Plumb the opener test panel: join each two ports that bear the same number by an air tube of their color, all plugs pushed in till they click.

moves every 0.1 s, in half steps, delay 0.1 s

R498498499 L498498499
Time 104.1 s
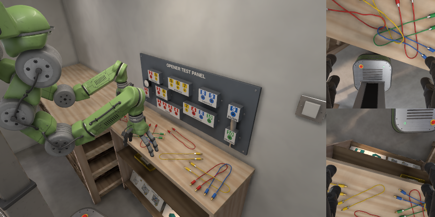C531 R467649420500600500414500551126t518426647i518574647m482574647r482426647e400612391 L437650504500600500586500450126t518574647i518426647m482426647r482574647e371605470

R498504499 L498504499
R497516498e500518500 L497516498e500518500
R496532500e500536500 L496532500e500536500
R497546501e500546500 L496546500e500544500
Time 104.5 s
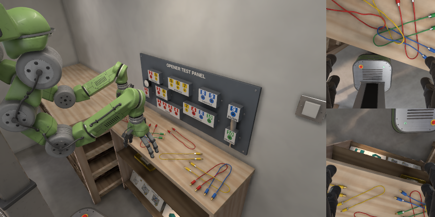C531 R467652420500600500414500551126t518426647i518574647m482574647r482426647e400613392 L437652504500600500586500450126t518574647i518426647m482426647r482574647e371607470

R499550502e500548500 L497550501e500542500
R498546499e500544500 L498546499e500542500
R497542498e500544500 L498542499e500542500
R497538498e500542500 L498538499e500542500
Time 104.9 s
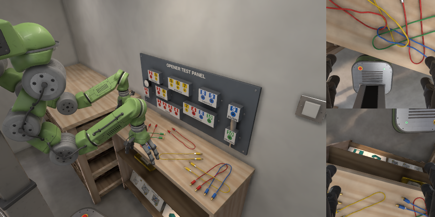C531 R467663420500600500414500551126t518426647i518574647m482574647r482426647e400623391 L437663504500600500586500450126t518574647i518426647m482426647r482574647e371616470

R497532498e502538501 L497532498e502540501
R497518501e502526501 L498518499e503530502
R497506501 L497504501
hold
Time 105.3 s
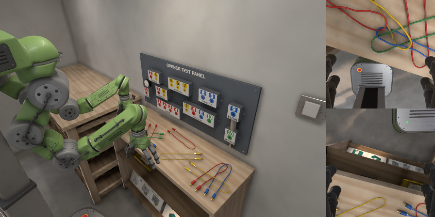C531 R467669420500600500414500551126t518426647i518574647m482574647r482426647e400631391 L437669504500600500586500450126t518574647i518426647m482426647r482574647e371625470

hold
L497500498
hold
hold
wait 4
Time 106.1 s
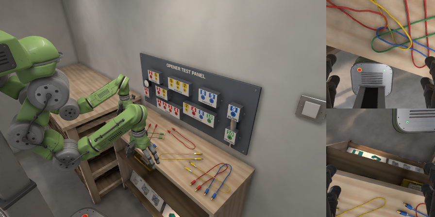C531 R467669420500600500414500551126t518426647i518574647m482574647r482426647e400631392 L437669504500600500586500450126t518574647i518426647m482426647r482574647e371625470

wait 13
R503500511t500505500i500495500m500495500r500505500 L494500503t500494500i500506500m500506500r500494500
R511502525t500511500i500489500m500489500r500511500e519496507 L490500508500494500500t500489500i500511500m500511500r500489500
R521504552500502500500t500512500i500489500m500489500r500511500e536490514 L483500518500474500500t500488500i500512500m500512500r500488500
R523506579500508500500t500510499i500489499m500489499r500511499e549490524 L474502524500450500500t500491500i500511500m500511500r500489500
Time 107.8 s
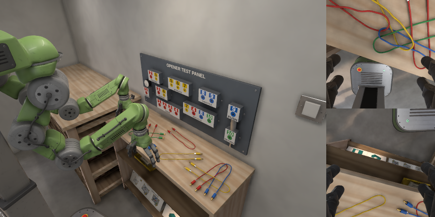C531 R469669424500600500414500551116t518434647i518566647m482566647r482434647e402631392 L436669506500600500588500453115t518566647i518434647m482434647r482566647e370625470

R511504599501524498500t500507500i500489500m500489500r500511500e551498532 L467504529500426500500t500493500i500511500m500511500r500489500
R495500611501544498500t500505500i500489500m500489500r500511500e543504537 L463504531500408500500t500495500i500511500m500511500r500489500e493512508
R468494613501562498500t500505500i500488500m500488500r500512500e531498537 L458504531500402500500t500495500i500511500m500511500r500489500
R443488608501574498500t500506500i500489499m500489499r500511499e516496532 L459502527501400498500t500494500i500511499m500511499r500489499e489508507
